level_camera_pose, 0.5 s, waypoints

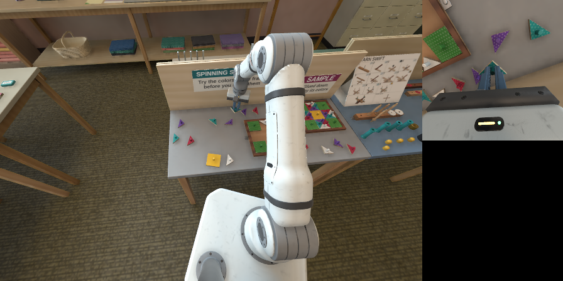R 140 661 634, 0 100 0, -97 0 22, 9. Base. Camera 736, 0 84 54, 100 0 0
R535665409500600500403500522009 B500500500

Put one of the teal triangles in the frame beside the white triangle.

R562664398501600500438501578000
